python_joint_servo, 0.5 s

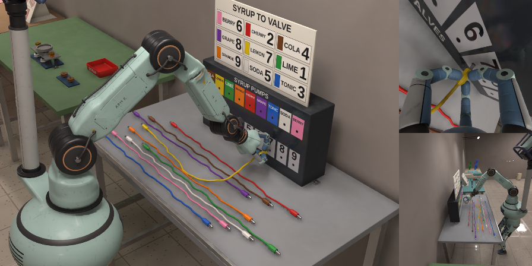R joints 13 39 107 -25 -18 77, 638 -116 72, 71 -4 -70, 32 -88 37, 13, tips 0 -16 132, 12 6 132, -13 8 133. Torso joints 305. Base. Camera -477 -1204 1101, 52 68 -52, 79 -61 0
arm.servo_j([0.219, 0.676, 1.873, -0.434, -0.316, 1.344])
arm.gripper.move(0.013)
arm.move_thumb(0.000, -0.016, 0.132)
arm.move_index(0.012, 0.006, 0.132)
arm.move_middle(-0.013, 0.008, 0.133)
torso.move(0.305)
base.move(0.000, 0.000, 0.000)

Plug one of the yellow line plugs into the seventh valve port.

arm.servo_j([0.215, 0.691, 1.841, -0.451, -0.293, 1.364])
arm.gripper.move(0.000)
arm.move_thumb(0.000, -0.008, 0.127)
arm.move_middle(-0.004, -0.002, 0.124)
